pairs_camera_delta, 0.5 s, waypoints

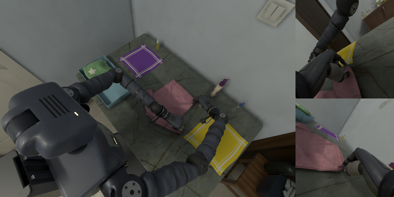R 328 19 930, -24 -1 97, -28 -96 -8, 0, tips 13 42 125, 17 52 126, 6 45 62, -10 43 56, -22 41 51. L 201 202 843, 44 61 66, -73 -18 66, 10, tips 15 -29 124, 15 -64 125, 6 -44 74, -10 -40 66, -22 -39 60. Base. Camera 876, -2 -44 -90

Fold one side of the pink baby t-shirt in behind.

R: position x=+0 y=+0 z=+0 rotation rx=+0.0 ry=+0.0 rz=-0.4 thumb thumb_x=+8 thumb_y=+43 thumb_z=-27 index index_x=+9 index_y=-43 index_z=-29 middle middle_x=+0 middle_y=-1 middle_z=+1 ring ring_x=+0 ring_y=+0 ring_z=+0 little little_x=+1 little_y=-1 little_z=+1 | L: position x=+3 y=+2 z=+1 rotation rx=+4.1 ry=-6.0 rz=+2.3 grip=+5 thumb thumb_x=+0 thumb_y=+3 thumb_z=+0 index index_x=+0 index_y=-4 index_z=+0 middle middle_x=+0 middle_y=+0 middle_z=+0 ring ring_x=+0 ring_y=+0 ring_z=+0 little little_x=+0 little_y=+0 little_z=+0 | base forward=+0 left=+0 turn_left=+0.0
